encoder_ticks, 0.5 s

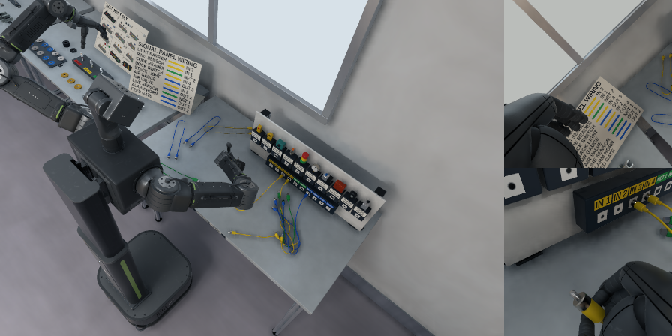R joints 68 34 -102 93 28 -59 156, 578 -110 65, 34 53 -78, 55 -78 -30, 0, tips 14 34 90, 16 41 91, 5 38 52, -8 36 47, -18 35 43. L joints 48 132 -14 105 130 -81 2, 289 445 587, 0 0 -100, -100 0 0, 81, tips 13 10 103, 18 -89 104, 3 -90 105, -11 -90 102, -24 -88 86. Torso joints 797. Base. Camera -246 -717 1390, 52 32 -79, 65 -75 13
2818,2437,884,3101,2367,1372,3820,0,14,34,90,16,41,91,5,38,52,-8,36,47,-18,35,43,2594,3547,1889,3239,3527,1127,2071,81,13,10,103,18,-89,104,3,-90,105,-11,-90,102,-24,-88,86,797,0,0,2048

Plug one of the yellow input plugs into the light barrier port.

2698,2423,886,3087,2072,1337,3800,0,16,43,85,18,33,86,5,38,52,-8,36,47,-18,35,43,2595,3546,1888,3240,3526,1128,2071,81,13,10,103,18,-89,104,3,-90,105,-11,-90,102,-24,-88,86,798,0,0,2048
